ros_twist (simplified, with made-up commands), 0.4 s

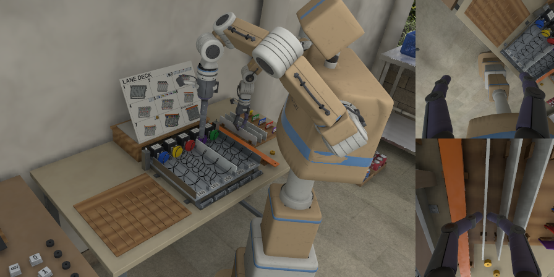R 183 -602 50, 0 0 -100, -72 -70 0, 7, tips 0 -12 145, 0 12 146. L 394 111 495, 0 0 -100, 0 -100 0, 126, tips 0 75 146, 0 -74 147. Base. Camera 410 1135 1105, -3 -83 -55, -100 -2 9

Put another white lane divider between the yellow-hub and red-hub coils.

right_twist: {linear: {x: -0.001, y: 0.000, z: 0.000}, angular: {x: 0.00, y: 0.00, z: 0.00}}
right_gripper: {position: 0.000}
right_thumb: {thumb_x: 0.000, thumb_y: 0.009, thumb_z: 0.001}
right_index: {index_x: 0.000, index_y: -0.010, index_z: 0.000}
left_twist: {linear: {x: -0.001, y: 0.000, z: 0.000}, angular: {x: 0.00, y: 0.00, z: 0.00}}
left_gripper: {position: 0.126}
left_thumb: {thumb_x: 0.000, thumb_y: 0.000, thumb_z: 0.000}
left_index: {index_x: 0.000, index_y: 0.000, index_z: 0.000}
cmd_vel: {linear: {x: 0.000, y: 0.000}, angular: {z: 0.000}}
